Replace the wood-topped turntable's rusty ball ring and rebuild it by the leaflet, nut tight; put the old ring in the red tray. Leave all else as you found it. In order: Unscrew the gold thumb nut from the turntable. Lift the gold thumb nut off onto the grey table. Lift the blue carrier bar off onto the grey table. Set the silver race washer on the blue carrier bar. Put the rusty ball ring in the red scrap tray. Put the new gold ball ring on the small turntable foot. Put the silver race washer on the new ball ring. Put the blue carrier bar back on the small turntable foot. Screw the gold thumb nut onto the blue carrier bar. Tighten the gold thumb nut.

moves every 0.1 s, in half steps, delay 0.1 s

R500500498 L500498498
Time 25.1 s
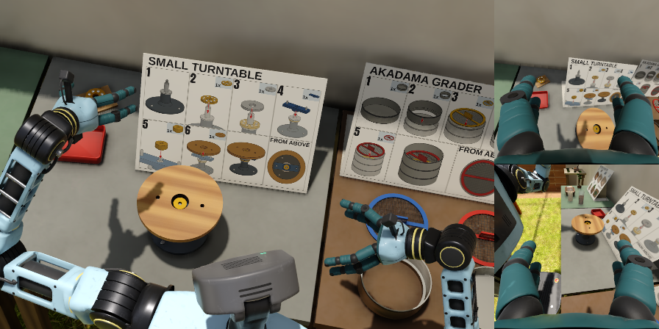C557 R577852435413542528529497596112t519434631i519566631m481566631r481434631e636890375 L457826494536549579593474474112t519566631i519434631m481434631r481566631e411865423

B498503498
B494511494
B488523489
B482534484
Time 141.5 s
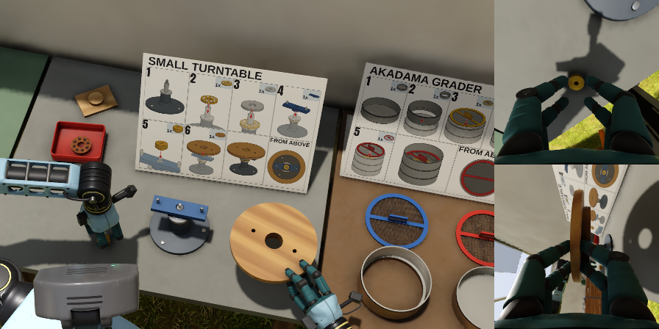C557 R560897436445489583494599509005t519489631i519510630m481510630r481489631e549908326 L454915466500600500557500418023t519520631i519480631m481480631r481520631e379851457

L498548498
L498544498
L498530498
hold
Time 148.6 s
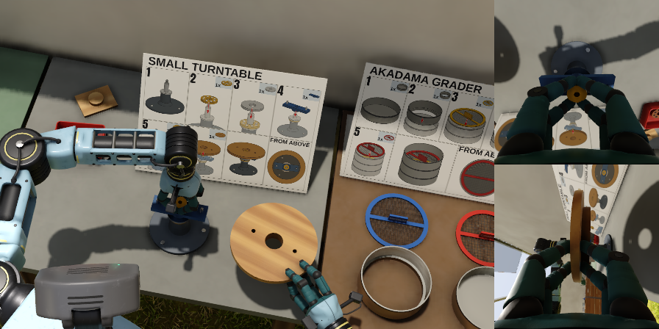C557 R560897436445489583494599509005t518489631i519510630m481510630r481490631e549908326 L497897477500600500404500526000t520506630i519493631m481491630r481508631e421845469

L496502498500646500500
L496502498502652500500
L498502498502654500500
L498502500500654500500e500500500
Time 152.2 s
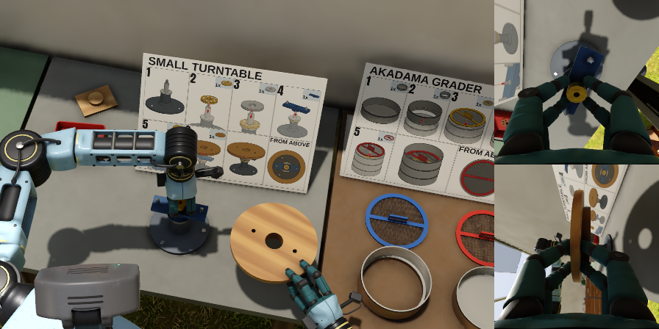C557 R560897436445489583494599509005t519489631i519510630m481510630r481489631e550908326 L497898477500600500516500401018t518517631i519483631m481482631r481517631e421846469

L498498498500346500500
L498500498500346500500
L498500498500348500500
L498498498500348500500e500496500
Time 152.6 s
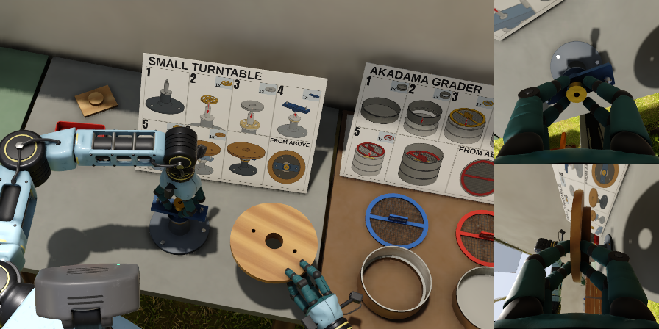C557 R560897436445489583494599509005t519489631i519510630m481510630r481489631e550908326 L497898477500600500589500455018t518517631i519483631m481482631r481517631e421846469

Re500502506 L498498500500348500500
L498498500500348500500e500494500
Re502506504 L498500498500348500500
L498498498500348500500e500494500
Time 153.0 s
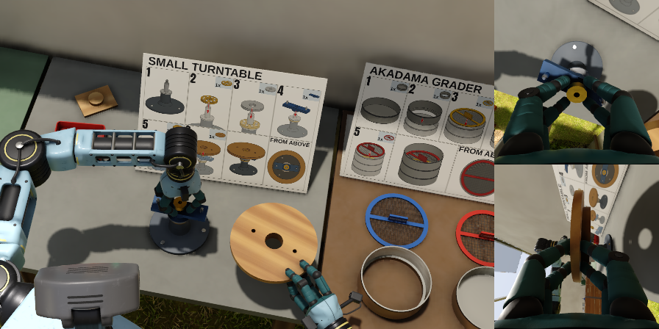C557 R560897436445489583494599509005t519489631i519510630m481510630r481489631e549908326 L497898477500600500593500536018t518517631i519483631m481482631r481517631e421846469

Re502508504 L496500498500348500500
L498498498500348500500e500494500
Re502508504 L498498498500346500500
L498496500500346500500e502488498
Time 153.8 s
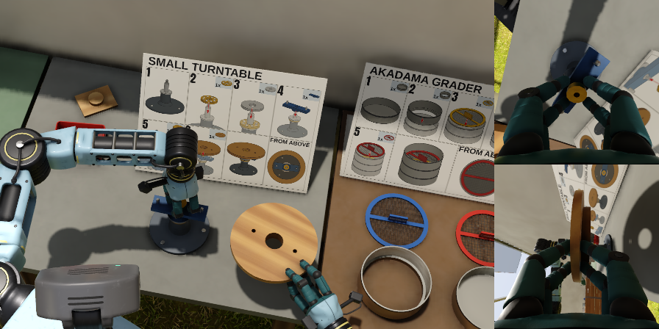C557 R560897436445489583494599509005t519489631i519510630m481510630r481489631e550908326 L497898477500600501456499590018t518517631i519483631m481482631r481517631e421844469

L496498498498354500500t500495500i500505500m500505500r500495500
L498498500500394500500t500495500i500505500m500505500r500495500
L498498498500438500500t500495500i500505500m500505500r500501500
Lt500499500i500501500m500501500r500499500
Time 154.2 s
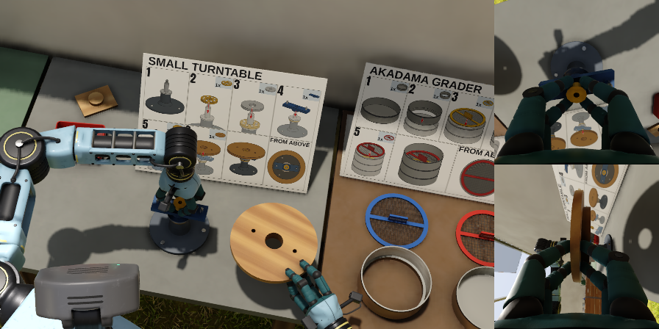C557 R560897436445489583494599509005t519489631i519510630m481510630r481489631e549908326 L497898477500600500406500533007t518511631i519488631m481487631r481512631e421844469

Lt500497498i500504498m500505498r500495498
Lt500494496i500509495m500510495r500489495
Lt500493497m500511495r500489496
L498498500500508500500t500496498i500506497m500508496r500492497
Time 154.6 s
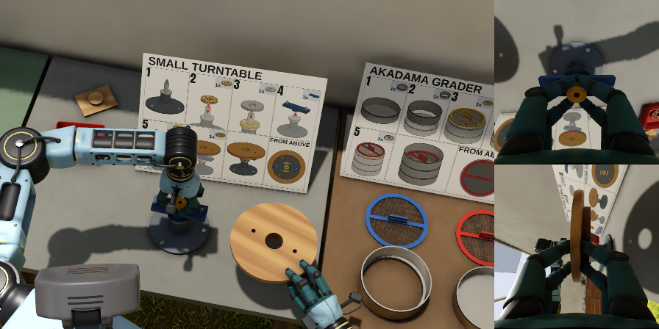C557 R560897436445489583494599509005t519489631i519510630m481510630r481489631e549908326 L497898477500600500402500522001t519508630i519491630m481490631r481510630e421844469

L498498500500546500500m500507497
L498498498500592500500
L498498498500626500500
L498498498500644500500t500496499i500508497m500508497r500491497
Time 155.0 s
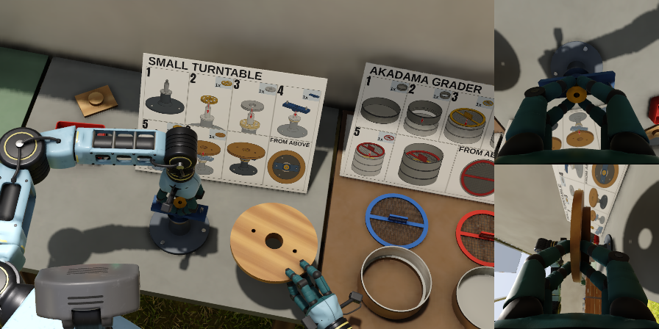C557 R560897436445489583494599509005t519489631i519510630m481510630r481489631e549908326 L497898477500600500409500541000t519507630i519491630m481491630r481510630e421844469

L498498498500650500500t500495498i500509496m500509496r500490496
L498498498502652500500i500510496m500510496r500489495
L498498498502652500500
L498498498502652500500
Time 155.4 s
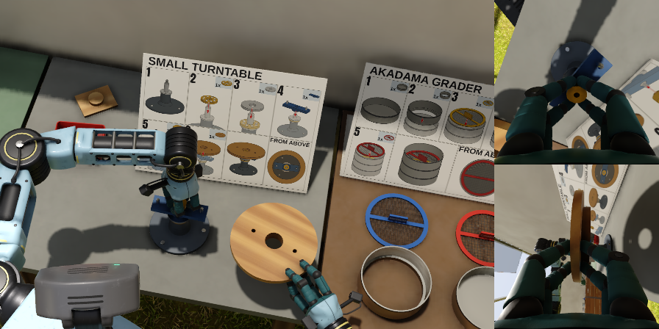C557 R560897436445489583494599509005t519489631i519510630m481510630r481489631e549908326 L497898477500600500455500589000t519507630i519492630m481491630r481509630e421845469

L498498498500652500500
L498498498500652500500
L498498498500654500500
L498498498502654500500
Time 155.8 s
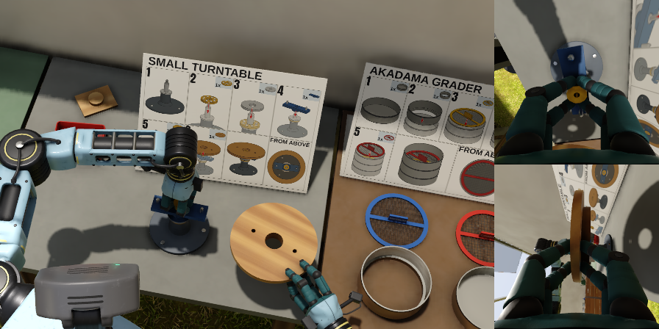C557 R560897436445489583494599509005t519489631i519510630m481510630r481489631e549908326 L497898477500600500545500589000t519507630i519492630m481492630r481509630e421846469

L498498498502654500500
L498498498500652500500
L498498498500652500500
L498498498500652500500e502498500
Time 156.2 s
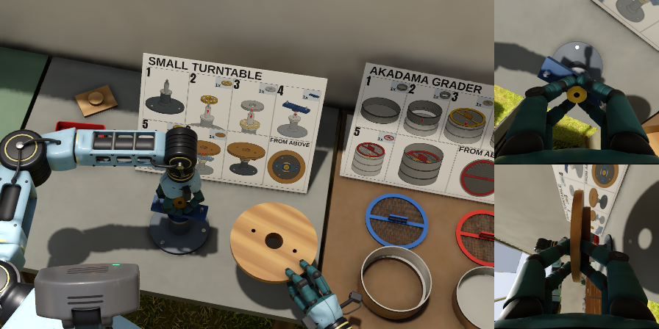C557 R560897436445489583494599509005t519489631i519510630m481510630r481489631e549908326 L497898477500600500597500526000t519507630i519492630m481492630r481509630e421846469

L498498498500654500500
L498498498500654500500
L498498498500652498500
L498498498500652498500
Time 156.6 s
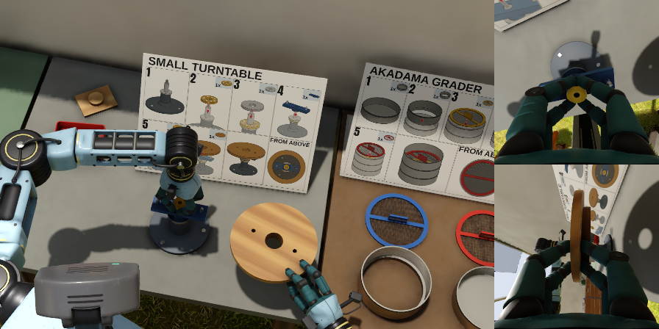C557 R560897436445489583494599509005t519489631i519510630m481510630r481489631e549908326 L497898477500600500584500446000t519507630i519492630m481492630r481509630e421846469

L496498498500652498500
L496498498502654500500
L498498498502654500500
L498498498500652500500
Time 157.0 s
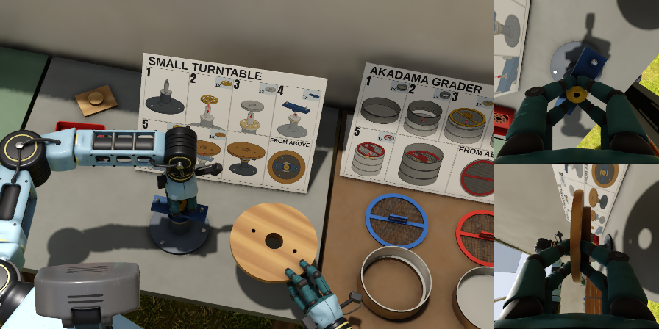C557 R560897436445489583494599509005t519489631i519510630m481510630r481489631e549908326 L497898477500600500517500401000t519507630i519492630m481492630r481509630e421847469

L498498498500652500500
L496498498500652500500
L496498498500652500500t499499499i500505497m500505497r500494497
L496498498500638500500t499505501i500497500m500497500r500502500
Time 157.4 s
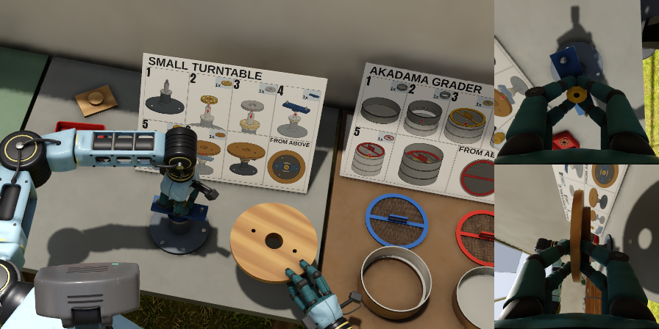C557 R560897436445489583494599509005t519489631i519510630m481510630r481489631e549908326 L497898477500600500438500421000t519507630i519492630m481492630r481509630e421847469

L498498498500560500500t499509502i500492501m500492501r500507501e504492498
L498498498500472500500t500509501i500492501m500492501r500508501
L498498498500400500500t500508501i500493501m500492501r500507501
L498498500500366500500t500503500i500497500r500503500
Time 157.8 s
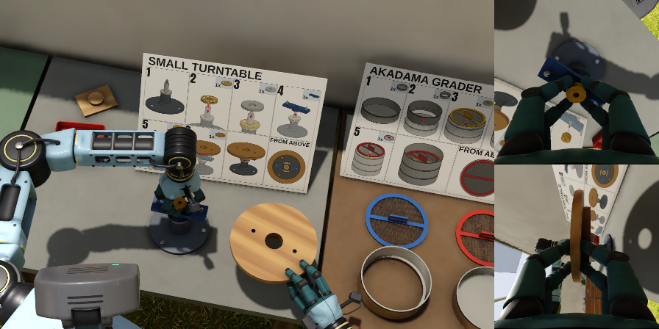C557 R560897436445489583494599509005t519489631i519510630m481510630r481489631e549908326 L497898477500600500408500460010t519513631i519487631m481487630r481513631e421847469

L498498500500354500500i500499500m500499500
L498498498500350500500t500499500m500501500
L498498498500348500500
L498498498500348500500
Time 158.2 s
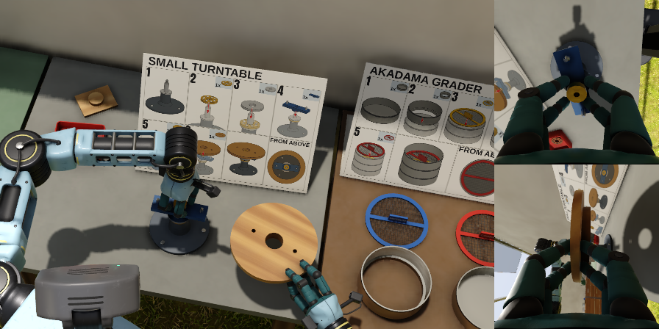C557 R560897436445489583494599509005t519489631i519510630m481510630r481489631e550909326 L497898477500600500465500406019t519518631i519483631m481482631r481517631e421846469

L498500498500348500500
L496500498500348498500
L496498498500346498500
L496498498500346498500
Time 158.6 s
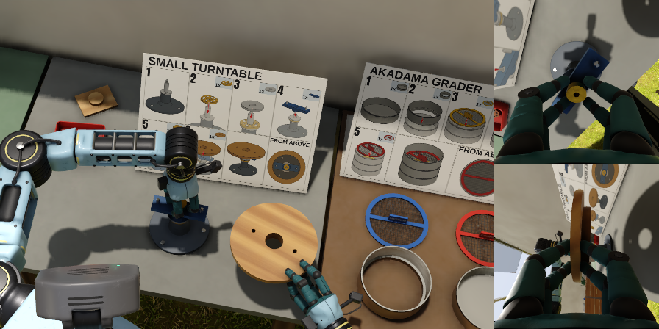C557 R560897436445489583494599509005t519489631i519510630m481510630r481489631e550909326 L497898477500600500545500411018t519517631i519483631m481483631r481517631e421846469

L498498500500348500500
L498498500500348500500e502496500
L498498498500348500500
L498498498500348500500
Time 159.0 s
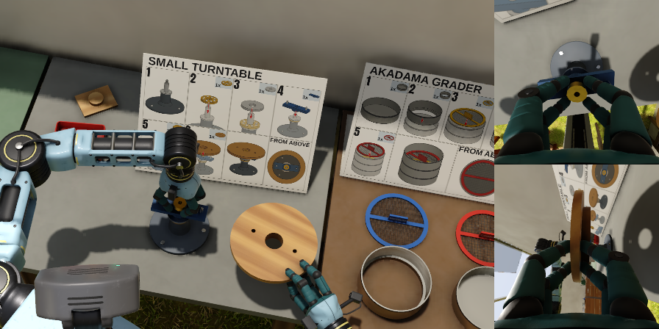C557 R560897436445489583494599509005t519489631i519510630m481510630r481489631e550909326 L497898477500600500597500474018t519517631i519483631m481483631r481517631e421847469

L498500498500348500500
L498498498500348500500
L498498498500348500500e502494498
Re502508504 L498498498500348500500
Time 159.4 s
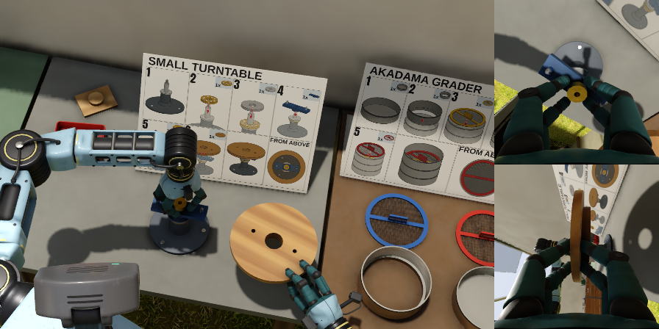C557 R560897436445489583494599509005t519489631i519510630m481510630r481489631e549907326 L497898477500600500584500554018t519517631i519483631m481483631r481517631e421846469

L498498500500348500500
L498496500500346498500
L498500500500346498500
L498498498500348498500
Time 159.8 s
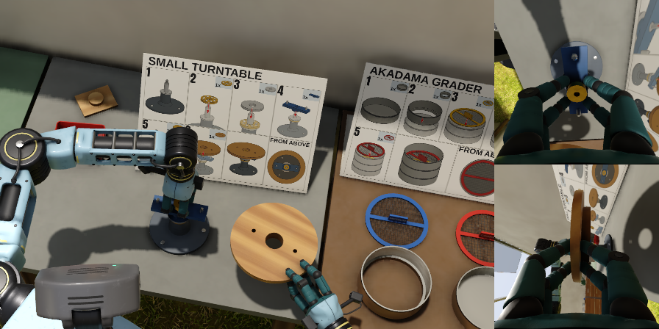C557 R560897436445489583494599509005t519489631i519510630m481510630r481489631e549908326 L497898477500600500527500596018t519517631i519483631m481483631r481517631e421844469

L498498498498348500500
L498498498498348500500t500495500i500505500m500505500r500495500
L498498498498348500500
L498500498500356500500t500495500i500505500m500505500r500495500
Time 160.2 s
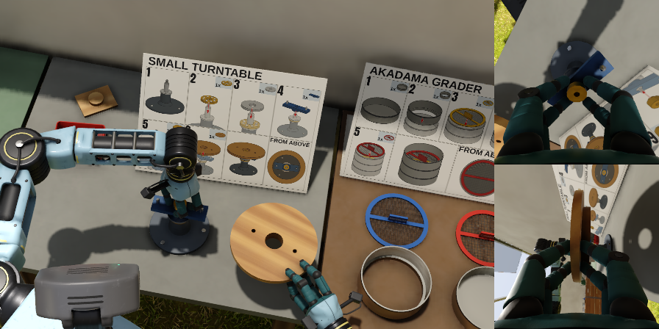C557 R560897436445489583494599509005t519489631i519510630m481510630r481489631e549908326 L497898477500600500438500579016t519516631i519483631m481484631r481516631e421844469

L496500498500394500500t500495500i500505500m500505500r500495500
L496498500500438498500t500495500i500505500m500505500r500495500
Lt500499500i500505500m500501500r500495500
L498498498i500506500r500495500
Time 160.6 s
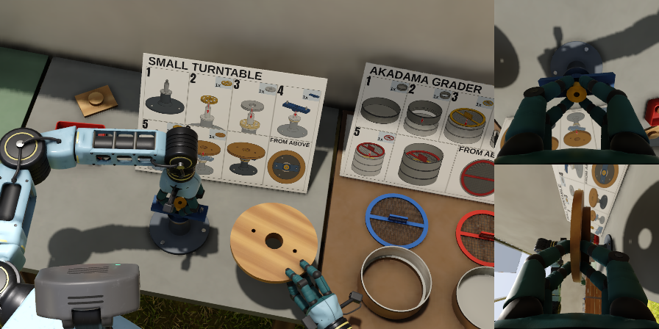C557 R560897436445489583494599509005t519489631i519510630m481510630r481489631e549908326 L497898477500600500404500527005t519510632i519489631m481489632r481511631e421844469

Li500506499m500500499r500494499
L498500498t500495498i500505497m500507497r500495497
L498500498500508500500t500491496i500509495m500512495r500490495
L498500498500546500500t500489496i500514493m500515494r500486493
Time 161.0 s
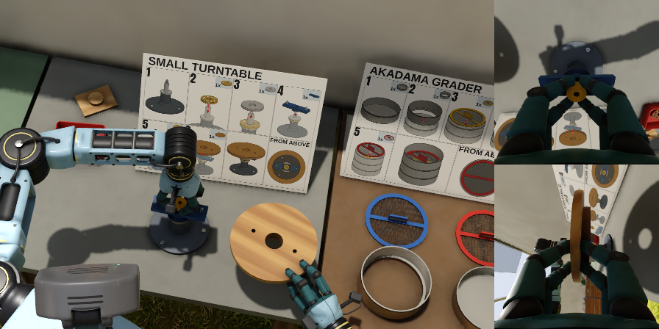C557 R560897436445489583494599509005t519489631i519510630m481510630r481489631e549908326 L497898477500600500403500523004t519510632i519491632m481489631r481509632e420844469

L498498498500590500500
L498498498500626500500
L498498498502644500500
L498498498502650500500
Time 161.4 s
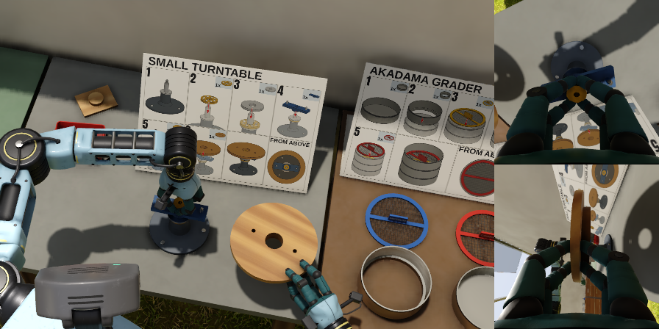C557 R560897436445489583494599509005t519489631i519510630m481510630r481489631e549908326 L497898477500600500418501557000t520506630i519492631m481492630r481508631e420845469

L498498498502652500500
L498498498502652500500
L498498498502652500500
L498498498500652500500
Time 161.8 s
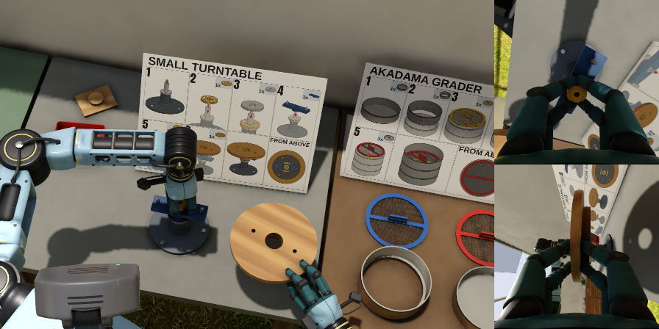C557 R560897436445489583494599509005t519489631i519510630m481510630r481489631e549908326 L497898477500600500485500599000t520506630i519492631m481492630r481508631e421846469

L498498498500652500500
L498498498502652500500e500498500
L498498498502652500500
L498498498502652500500
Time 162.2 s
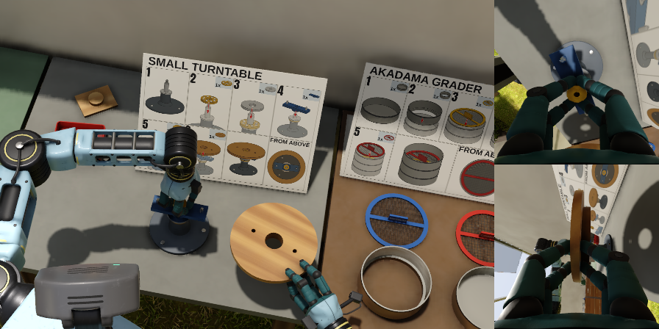C557 R560897436445489583494599509005t519489631i519510630m481510630r481489631e549908326 L497898477500600500563500578000t520506630i519492631m481492630r481508631e421846469

L498498498502652500500
L498498498500654500500
L498498498500654500500
L498498498500652500500
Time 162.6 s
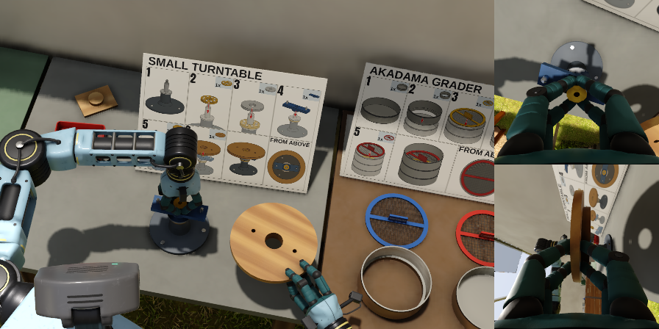C557 R560897436445489583494599509005t519489631i519510630m481510630r481489631e549908326 L497898477500600500599500516000t520506630i519492631m481492630r481508631e421846469

Rt499531480i501459468m501458465 L498498498500652500500
L498498498500652500500
L498498498500652500500
L498498498500652500500
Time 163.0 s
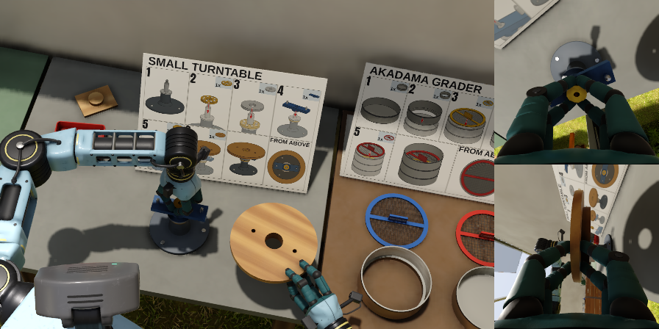C557 R560897436445489583494599509005t518489631i519510630m481510630r481490631e549908326 L497898477500600500571500430000t520506630i519492631m481492630r481508631e421847469

L498498498500654500500
L498498498500654500500
L498498498500652500500
Re500504504 L498498498500652500500e500496500
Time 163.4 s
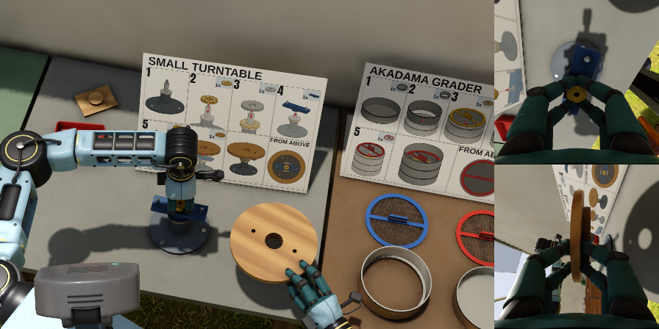C557 R560897436445489583494599509005t518489631i519510630m481510630r481490631e549908326 L497898477500600500507500400000t520506630i519492631m481492630r481508631e421847469

L496498498500652500500t499494497i500512494r500488494
L496498498500652500500t499498498i500507496m500507497r500493496
L498498498500638500500t499505500i500498499m500498499r500502499
L498498498500560500500t499510501i500492501m500492501r500508501
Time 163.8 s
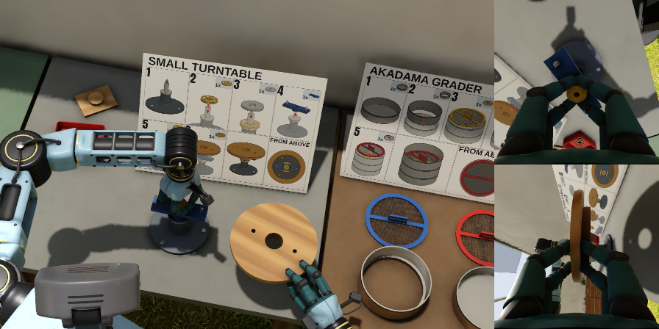C557 R560897436445489583494599509005t518489631i519510630m481510630r481490631e549908326 L497898477500600500424500435000t520507630i519492631m481492630r481508631e421847469

L498498498500472500500t499510501i500491501m500491501r500509501
L498498498500400500500t499508501i500492501m500491501r500508501
L498500498500366500500t500503500i500496500m500495500r500504500
L498500498500352498500t500499500i500499500m500499500r500501500
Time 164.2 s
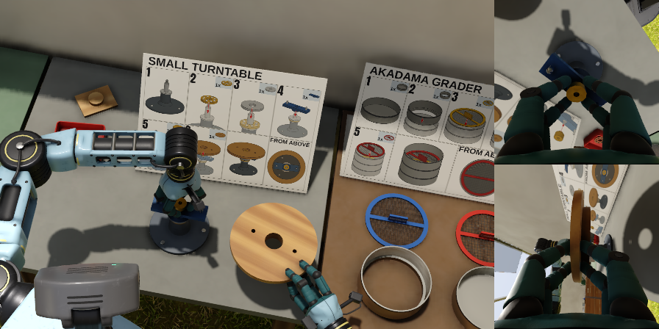C557 R560897436445489583494599509005t518489631i519510630m481510630r481490631e549908326 L497898477500600500414500449016t519516631i519485631m481485631r481515631e421847469

L496500498500350498500t500499500e498496500
L496498498500348498500i500501500
L496498500500348500500
L498498500500348500500
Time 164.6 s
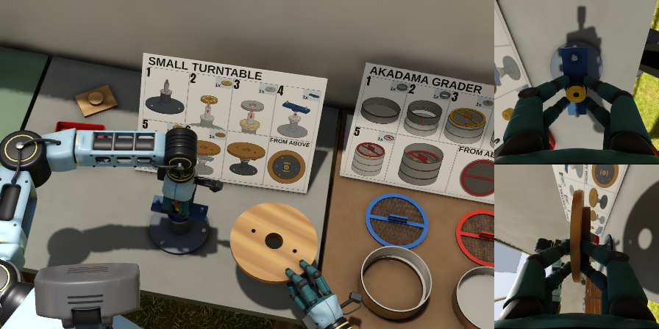C557 R560897436445489583494599509005t518489631i519510630m481510630r481490631e549908326 L497898477500600500475500403019t519517631i519482631m481482631r481518631e421847469

L498498500500348500500
L498498498500348498500
L498498498500348498500
Re500504504 L498498498500348498500e502494500
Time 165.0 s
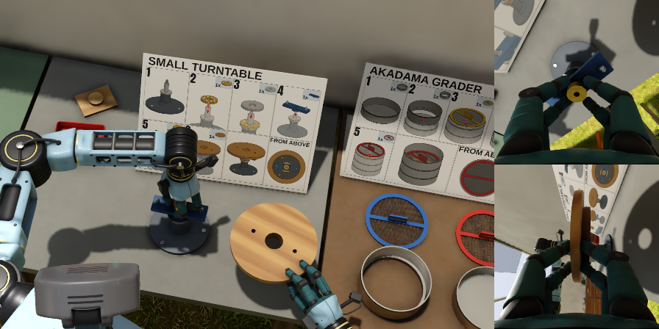C557 R560897436445489583494599509005t518489631i519510630m481510630r481490631e549908326 L497898477500600500563500423018t518517631i519483631m481483631r481517631e421847469

L498500498500346500500
L498500498500346500500
L498498498500348500500
L498498500500348500500
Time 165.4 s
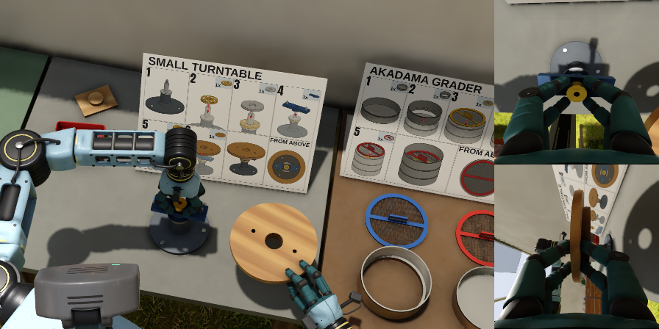C557 R560897436445489583494599509005t518489631i519510630m481510630r481490631e549908326 L497898477500600500600500495018t518517631i519483631m481483631r481517631e421846469

L498498500500348500500
L498500500500348500500
L498500498500348500500
L498498498500348498500e498496500
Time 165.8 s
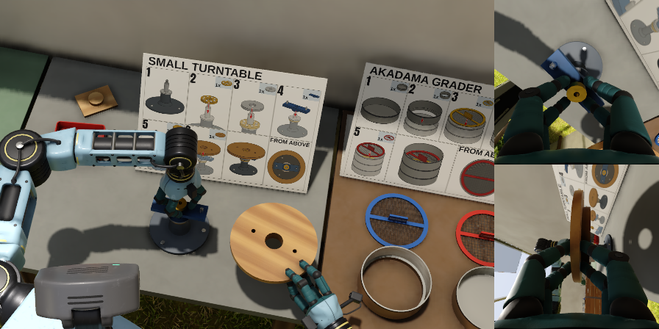C557 R560897436445489583494599509005t518489631i519510630m481510630r481490631e549908326 L497898477500600500571500570018t518517631i519483631m481483631r481517631e421846469

L498498498500348498500
L496498498498348498500
L496500498498348500500
L496500498498346500500
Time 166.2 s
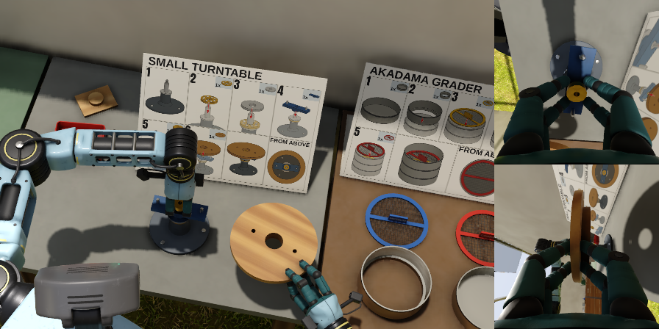C557 R560897436445489583494599509005t518489631i519510630m481510630r481490631e549908326 L497898477500600501496499600018t518517631i519483631m481483631r481517631e421846469

L498498500500346500500t500495500i500506500m500505500r500494500e504492498
Re502506504 L498498500500348500500
L498498498500356500500t500495500i500506500m500505500r500494500
L498496498500394498500t500495500i500506500m500505500r500494500
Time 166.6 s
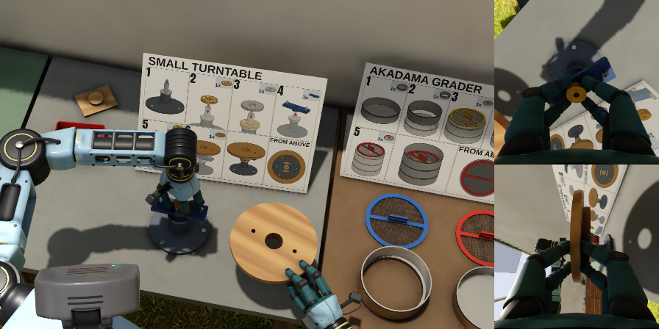C557 R560897436445489583494599508005t518489631i519510630m481510630r481490631e550909326 L497898477500600500423500564011t518514631i519487631m481486631r481514631e421845469

L498498498500438498500t500495500i500506500m500505500r500494500
Lt500500499i500506500m500501500r500500499
Lt500497499i500505498m500505498r500495498
Lt500494497i500509495m500510495r500490495
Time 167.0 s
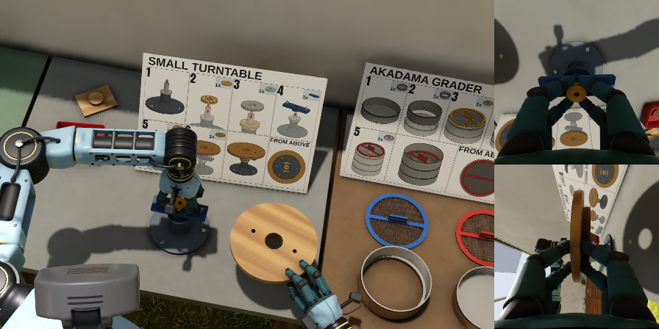C557 R560897436445489583494599509005t518489631i519510630m481510630r481490631e549908326 L497898477500600501403500524003t519510632i519491632m481488632r481511632e421844469

Lt500492496i500511493m500512494r500486494
L496500500500508500500t500493497i500511494
L496498498500546500500m500511496
L496498498500590500500i500511495
